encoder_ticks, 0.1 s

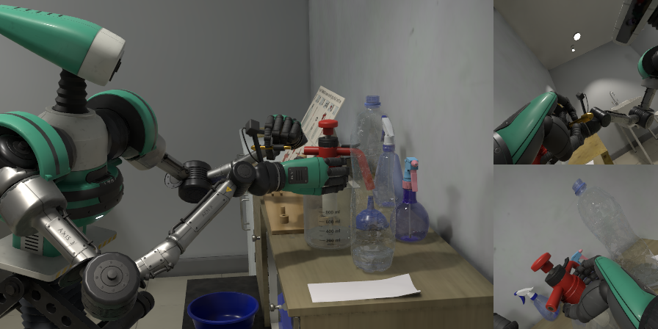R joints 56 15 -53 104 6 -38 119, 583 153 1038, 24 96 -14, 97 -23 8, 51, tips 15 12 124, 21 79 125, 4 78 126, -12 78 122, -28 85 109. L joints 32 45 -3 105 140 -71 -56, 452 156 1068, -2 -88 -47, -10 47 -88, 0, tips 18 -35 106, 20 -54 108, 7 -44 64, -10 -42 58, -22 -41 52. Torso joints 193. Base. Camera 806 -1167 1331, -29 94 -21, 96 28 -5
2689,2220,1449,3226,2119,1612,3405,51,15,12,124,21,79,125,4,78,126,-12,78,122,-28,85,109,2414,2558,2016,3238,3644,1239,1407,0,18,-35,106,20,-54,108,7,-44,64,-10,-42,58,-22,-41,52,193,0,0,2048

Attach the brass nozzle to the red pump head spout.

2689,2220,1449,3227,2119,1611,3405,37,16,28,122,21,69,124,4,72,124,-13,77,121,-28,85,109,2432,2550,2001,3228,3635,1243,1408,0,18,-39,105,20,-51,106,6,-44,65,-10,-42,58,-21,-41,52,193,0,0,2048
